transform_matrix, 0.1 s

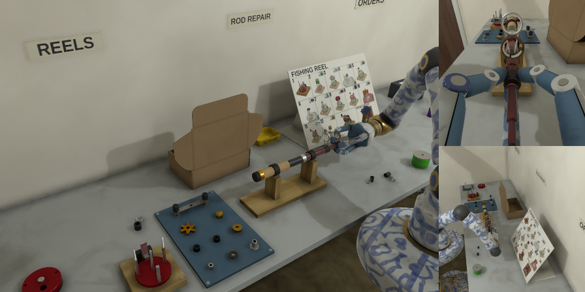R 410 -121 108, 25 96 -7, 83 -25 -50, 12, tips 0 -15 146, 13 9 146, -11 5 146. Base. Camera -3 871 703, 59 -63 -51, -73 -68 -1
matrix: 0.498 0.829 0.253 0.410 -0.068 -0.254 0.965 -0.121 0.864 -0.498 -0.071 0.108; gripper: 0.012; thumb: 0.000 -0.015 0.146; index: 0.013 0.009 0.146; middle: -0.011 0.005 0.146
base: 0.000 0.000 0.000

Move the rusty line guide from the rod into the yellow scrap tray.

matrix: 0.498 0.829 0.255 0.409 -0.068 -0.255 0.964 -0.124 0.864 -0.498 -0.071 0.108; gripper: 0.000; thumb: 0.000 0.004 0.135; index: -0.010 -0.007 0.129; middle: 0.012 -0.007 0.129
